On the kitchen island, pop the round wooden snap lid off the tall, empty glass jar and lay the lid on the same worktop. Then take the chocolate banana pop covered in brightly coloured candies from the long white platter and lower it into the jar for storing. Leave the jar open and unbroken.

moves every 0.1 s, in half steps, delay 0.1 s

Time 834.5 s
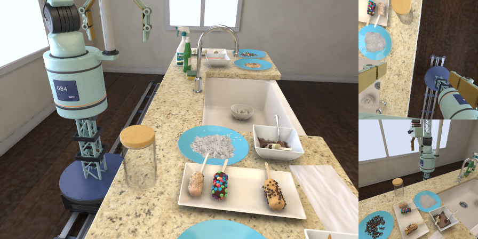C530 R448552477500600500401500511176e388397550

hold
R503500490500496500500
R509500471500490500500
R516502448500484500500
R523506427500478500496
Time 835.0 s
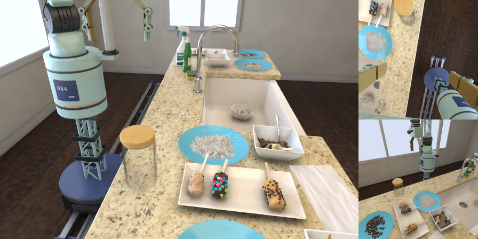C530 R449552473500600500400500507176e389398548

R528512413500472500500
R531518405500470500492
R531524403497468500500
R530528404496468499491
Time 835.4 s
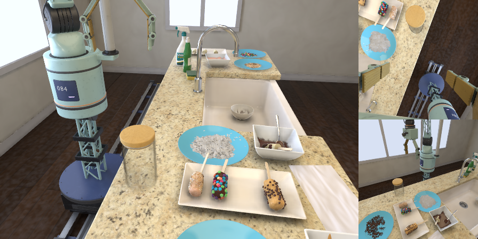C530 R455554455499600502401500487164e396404535

R530532404496468499500
R528538406497468497490
R528540406497468497500
R530542407494470498491
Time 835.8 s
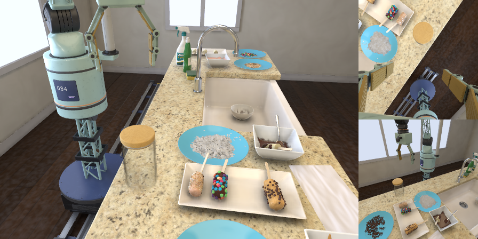C530 R462562433499600502408500461145e405417515

R530540407494470498500
R529542409496468499491
R526548412496466499500
R527560420494466498500
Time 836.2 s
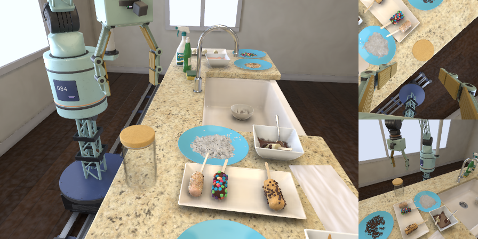C530 R467569417499600502417500444128e411426504

R521568439494468498500
R515574458494470498500
R508568478495474496500
R504556493497480497500
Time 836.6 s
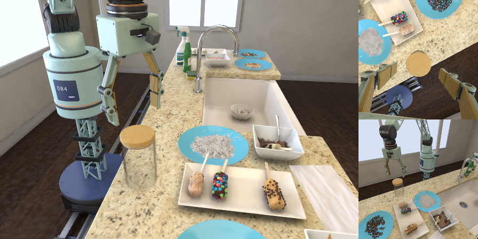C530 R471583405499600502432501426128e417439492

R498534499
R500516500496496499500
R500502500
hold
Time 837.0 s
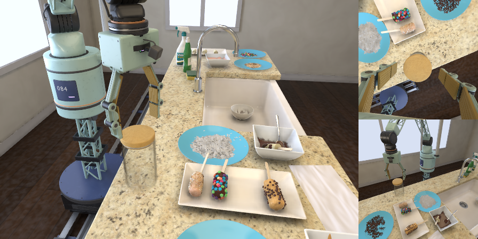C530 R471590405500600500438500422128e418443489

hold
R499508502
R497518503
R499530504
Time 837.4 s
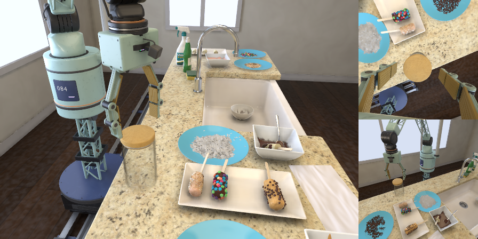C530 R471590405500600500438500422128e418442490

R499536504
R499530502
R499522502
R499514502
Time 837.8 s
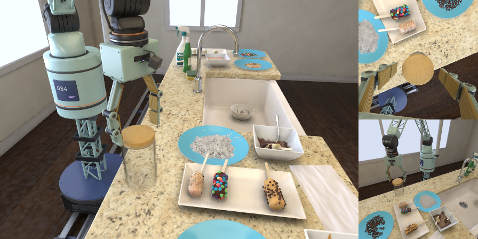C530 R471597406500600500438500422128e419445488

hold
hold
R500500500500500500460
R500500500500500500460
R500500500500500500460
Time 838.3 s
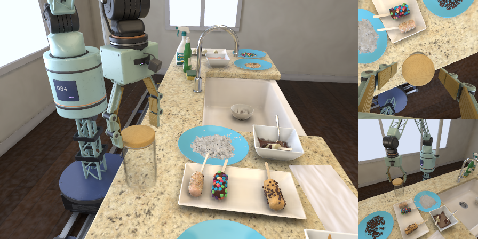C530 R471598406500600500438500422128e419445487

R500500500500500500460
R500500500500500500467
R500500500
hold
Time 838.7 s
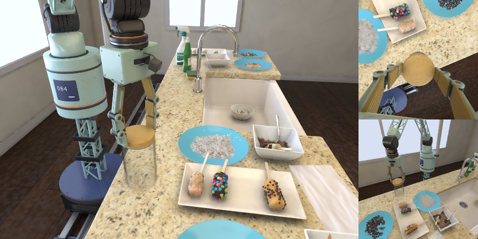C530 R471598406500600500438500422097e419445488

hold
R500494500
R500486500
R500476500
R500474500
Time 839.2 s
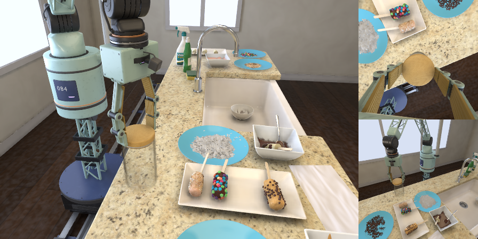C530 R471596406500600500438500422097e419444488

R500466500
R500462500
R500474500
hold
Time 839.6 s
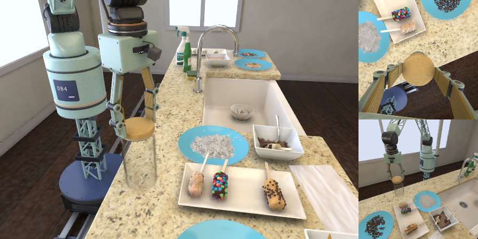C530 R471589406500600499438500422097e417441490

hold
hold
R503498515500494500500
R507498532500484500500
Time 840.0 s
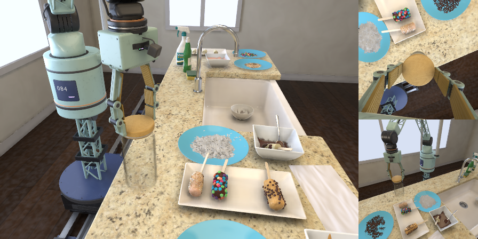C530 R471589406500600500438500422097e417441491

R510496553500474500500
R514496567500468500500
R516496577502466501500
R516496582502462501500
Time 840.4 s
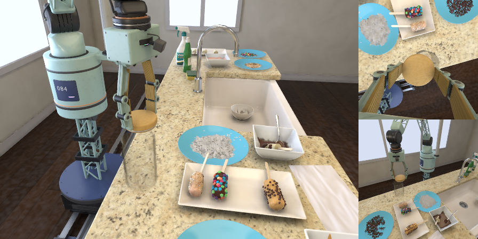C530 R473589415501600499451500413097e418436496

R516500580502460501500
R513506574503460500500
R513514564504462501500
R511526557504462501500
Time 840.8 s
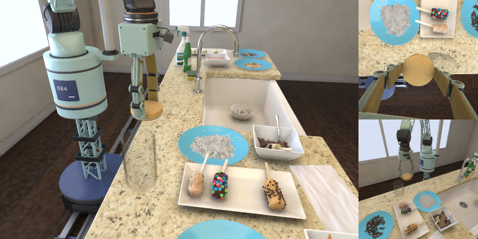C530 R476589432500600498477498403097e420430506

R511544549503462500500
R507562541503462500500
R505582528503462500500
R503598515500462500500
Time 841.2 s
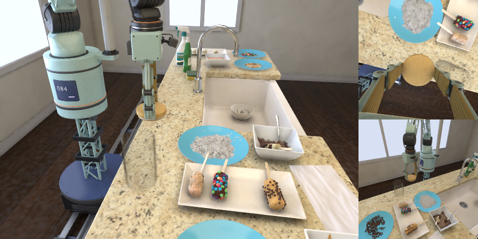C530 R478597442500600499505499400097e424431508

R500610506500462500500
R500610503498462499500
R500600500500466497500
R500582500498472499500
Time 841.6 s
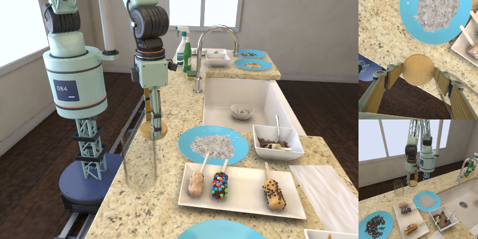C530 R478622444499600501536501407097e433445498

R500560500498482499500
R500544500498492499500
R499532502
R499526502500498500525
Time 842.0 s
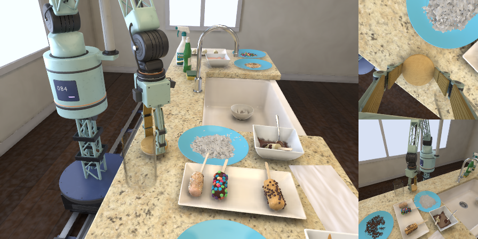C530 R478633444500600500546500411097e436451494

R500514500
R501504498500500500500
hold
hold
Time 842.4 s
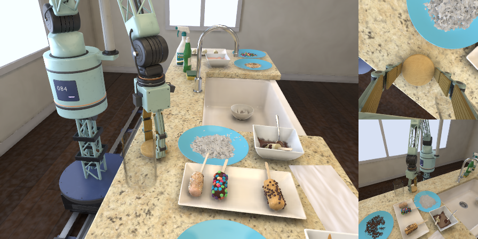C530 R478636444500600500546500411109e437453493

hold
hold
hold
R500478500497500500500
R502454501496498502500
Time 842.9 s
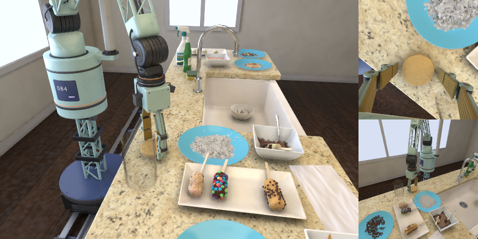C530 R478637444500600500546500411122e437453493

R510424501495496503500
R521412497493494505488
R538422496487488510500
R556442496478484513474
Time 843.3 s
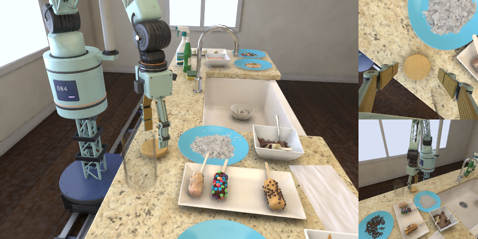C530 R480624444499600496549497413122e434444500

R578468496473480516500
R589484495470478519472
R596492493469478518500
R602498492467478517484
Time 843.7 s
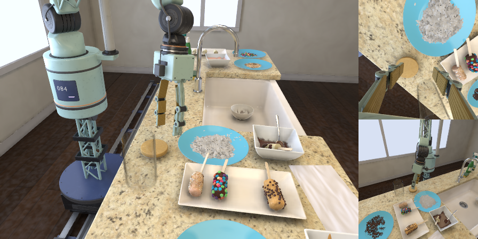C530 R496614443490597477562488422083e448444514

R600496494467478517500
R603498494467478517481
R603498494467478517500
R602498492466476515481
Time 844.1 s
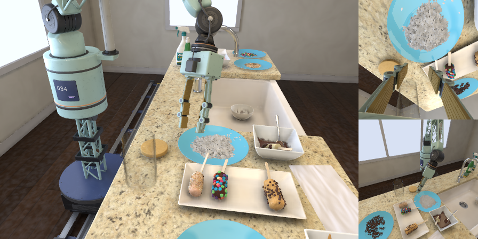C530 R517613442484588456574482436055e464454524

R600498491466476515500
R596502490466476515488
R577516482466478515500
R556528472468478512500
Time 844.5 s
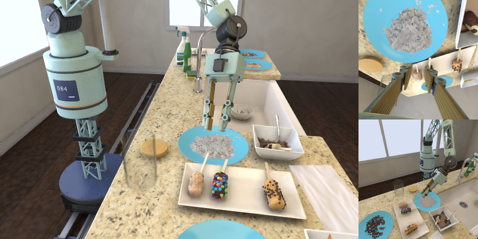C530 R536613440483575437586480452034e478467531

R530538465475482510500
R510536467481486507500
R501526480
R498512493
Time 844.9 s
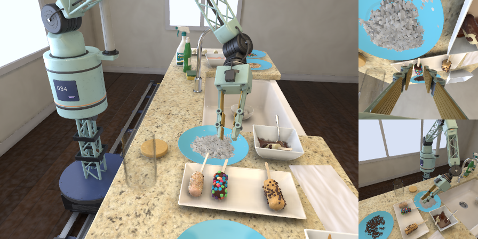C530 R542620434484564425591480464034e484477531

hold
hold
hold
hold
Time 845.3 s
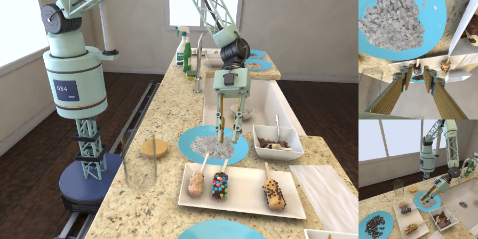C530 R541620434486563424592479465034e484477531

R496516486500500500496
R494532471500500500492
R491542461
R492540464
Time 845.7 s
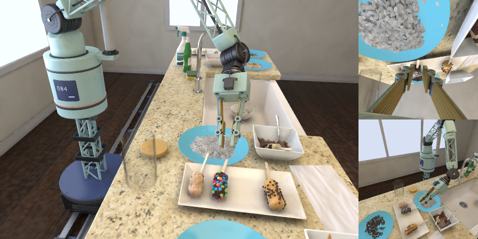C530 R541624430485563424591479465026e485480529

R494532471
R495528475
R496522480
R496516483
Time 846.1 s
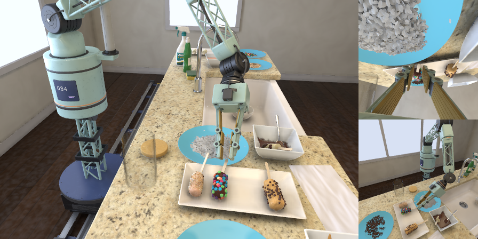C530 R539631424485563424591480465026e485486523

R498510490
hold
hold
R502500501500498500474
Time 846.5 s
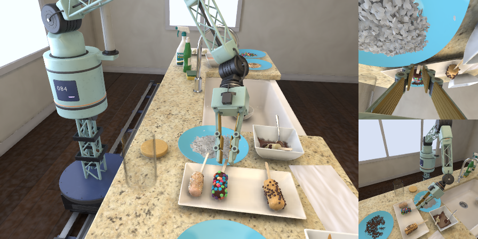C530 R539633422485563424591479465026e485488522

hold
R500500500
hold
hold
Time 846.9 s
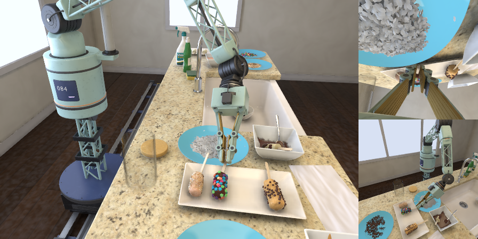C530 R539633422486563424592479466009e485488522

hold
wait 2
R498490499507500498500
R498478499515500495500
R498462496525502492500
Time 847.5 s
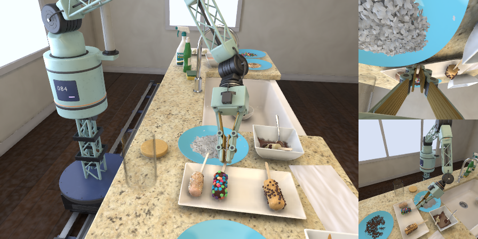C530 R539631422487566426591480465008e483485521

R498452496533500489500
R497448492539500489500
R495446493540500487500
R497448492540500487500
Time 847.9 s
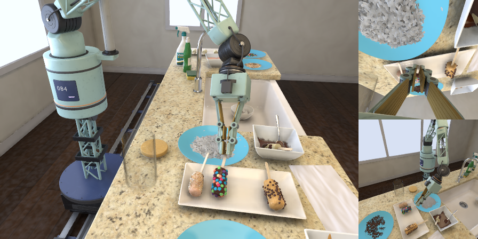C530 R538622421491580441590482461008e476475517

R497452492539500486500
R494454492539500486500
R492456491540500487500
R488458492541500486500
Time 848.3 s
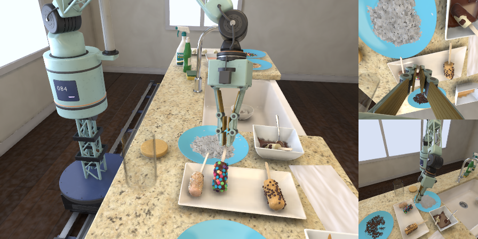C530 R537613420497593464589486456008e464466510

R488456492541498486500
R478438492540498484500
R467414490540500484500
R450398491539500486500
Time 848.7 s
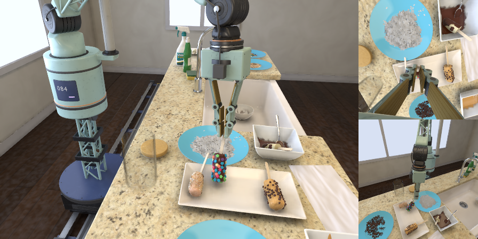C530 R533600418507600494588491453008e451462497

R441398489536500489500
R431408491528500492500
R423412492521500494500
R416414494517500496500
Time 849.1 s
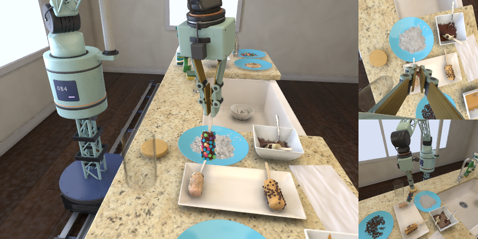C530 R522583416513599511587494451008e441458492

R414418492515500497500
R413424491514498499500
R407426491514498499500
R400438493514500499500
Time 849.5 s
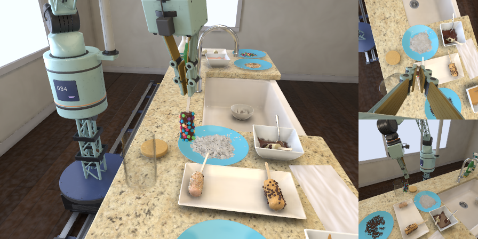C530 R504566415516597520587495451008e427448490

R394454491511500499500
R392472491
R396486492
R416498494
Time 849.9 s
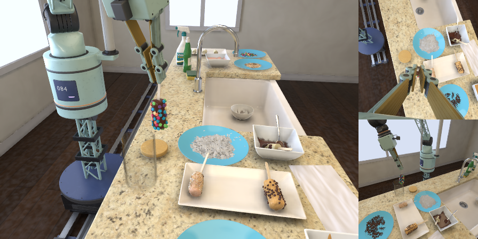C530 R483558413518595525587496451008e414441489

R439504495
R466504497
R487502500
hold
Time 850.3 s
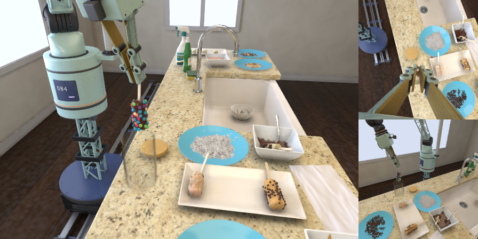C530 R472558412518595525587497451008e406437489

hold
R498518496497500503500
R498540493492500506500
R498568490489500506500
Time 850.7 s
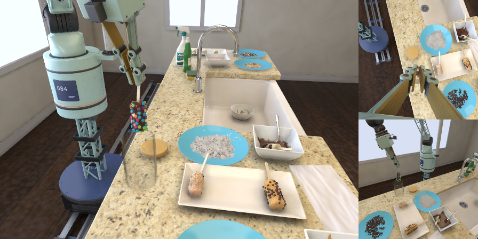C530 R472562411515596524587498451008e408438488

R498582490490502505500
R496590489493502502500
R495594490
R497594492
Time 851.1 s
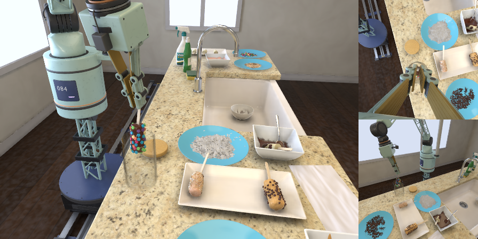C530 R471580409513597520587499451008e411443485

R497592492
R498580493
R497564495
R497544497
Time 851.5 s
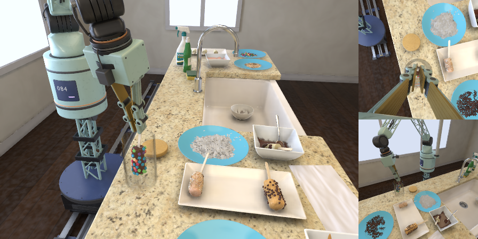C530 R471597408513597520587498451008e413451479

R498530499
R500522497
R501520498
R500514500
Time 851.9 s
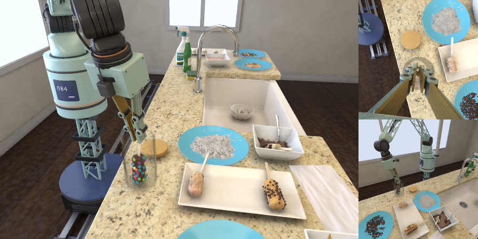C530 R471602407513597519587498451008e414453477

hold
hold
hold
R501500498502500501515
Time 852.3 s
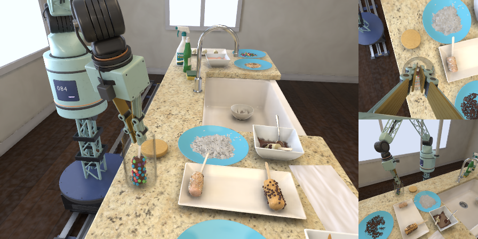C530 R471603407513597519587498450008e414454477

hold
R500500500500500500500
hold
hold
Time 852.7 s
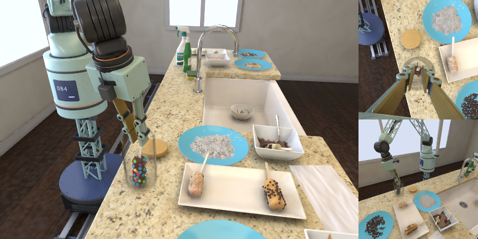C530 R471603407513597519587499450024e414454477

hold
R500498500
R500480500
R500460500500500500512
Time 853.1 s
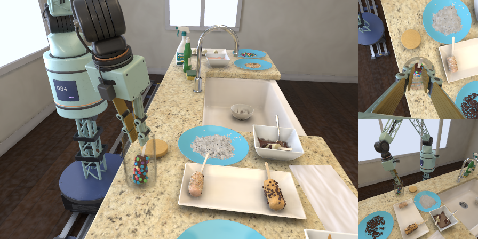C530 R471603407513597519587498450024e414454477

R500434500
R500420500500500500538
R500410500
R500412500502500501531
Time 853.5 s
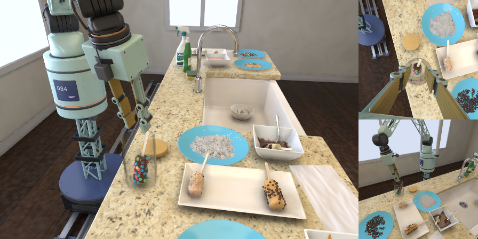C530 R471587407513597518587498450058e412446482

R501426498
R500446500
R500472500
R500490500
